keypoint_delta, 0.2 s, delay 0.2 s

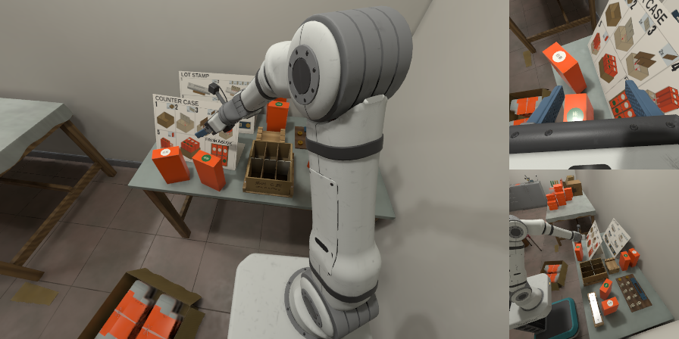R -175 462 565, -69 64 32, 44 2 90, 85. Base. Camera 750, 0 78 62, 100 0 0

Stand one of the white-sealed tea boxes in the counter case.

R442514524510496439448493458 B500500500
